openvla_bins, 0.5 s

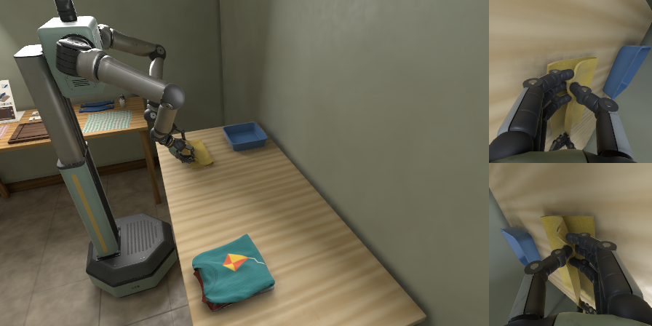R -286 -31 1529, 58 47 66, -74 65 18, 1, tips 0 -5 144, 23 2 144, 0 13 148, -23 3 145. L -370 -139 1684, 62 52 58, 70 -71 -12, 3, tips 0 7 143, 23 -4 144, 0 -13 148, -23 -4 145. Base. Camera 897, 0 -82 -57

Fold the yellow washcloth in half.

153 97 116 124 121 138 0 128 128 128 128 128 128 128 128 128 128 128 128 154 98 117 123 122 141 0 128 128 128 128 128 128 128 128 128 128 128 128 128 128 128
